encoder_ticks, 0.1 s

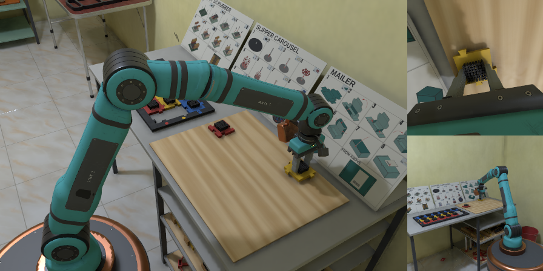R joints 28 21 92 0 67 -108, 753 -360 42, 0 0 -100, -99 17 0, 41. Camera -84 -807 893, 52 58 -63, 76 -66 2
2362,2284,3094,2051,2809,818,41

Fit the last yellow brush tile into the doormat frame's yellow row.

2341,2254,3096,2051,2839,878,1
